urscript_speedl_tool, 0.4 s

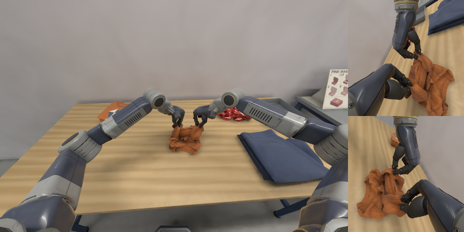R 134 444 450, 0 100 0, -74 0 67, 0, tips 16 35 125, 24 50 126, 6 49 125, -10 43 56, -22 42 51. L 19 443 450, 0 100 0, -74 0 -67, 0, tips 14 -38 126, 25 -49 125, 6 -50 125, -10 -43 56, -22 -42 51. Base. Head 0 40. Camera 1386, 0 65 76, 100 0 0

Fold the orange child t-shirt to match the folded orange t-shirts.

speedl(in_tool([-0.040, 0.038, -0.024, 0.00, 0.00, 0.00]), a=5) # right
rq_move(254) # right
set_thumb([0.000, 0.000, 0.000]) # right
set_index([0.000, 0.000, 0.000]) # right
set_middle([0.000, 0.000, 0.000]) # right
set_ring([0.000, 0.000, 0.000]) # right
set_little([0.000, 0.000, 0.000]) # right
speedl(in_tool([-0.041, -0.037, -0.022, 0.00, 0.00, 0.00]), a=5) # left
rq_move(255) # left
set_thumb([0.000, 0.000, 0.000]) # left
set_index([0.000, 0.000, 0.000]) # left
set_middle([0.000, 0.000, 0.000]) # left
set_ring([0.000, 0.000, 0.000]) # left
set_little([0.000, 0.000, 0.000]) # left
set_base([0.000, 0.000, 0.000])
set_head([0.00, 0.00])
